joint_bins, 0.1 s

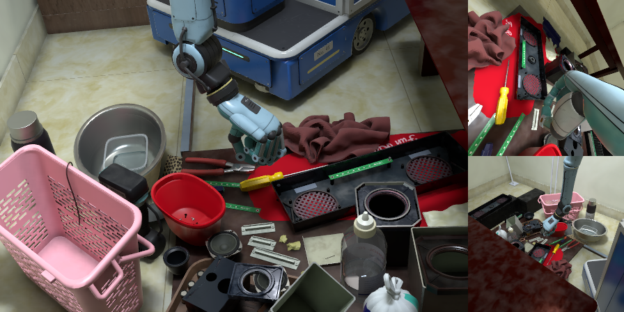R joints -39 73 35 66 -69 -33 -13, 655 458 141, 23 6 -97, -47 88 -6, 0, tips 21 47 127, 22 65 129, 8 53 77, -12 50 69, -26 49 62. Camera 1322 1164 1002, -50 -58 -65, -70 71 -10

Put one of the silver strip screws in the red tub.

131 125 135 125 147 125 116 0 128 128 128 128 128 128 128 128 128 128 128 128 128 128 128
